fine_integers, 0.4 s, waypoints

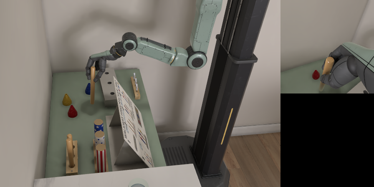R 591 -30 238, 34 35 -87, 71 -71 0, 14, tips 20 39 149, 30 71 150, 8 73 150, -14 52 67. Base. Camera 645 1286 1195, -17 -76 -63, -98 18 5
59089,-3006,23796,-26469,-10994,-6815,1393,1995,3932,14874,3040,7132,14982,813,7337,14988,-1420,5214,6742,0,0,0

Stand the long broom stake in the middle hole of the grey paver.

52063,-15986,23783,-26959,-10095,-7007,30,2082,4881,14636,2940,6633,14818,797,6838,14788,-1424,5222,6745,2,0,3
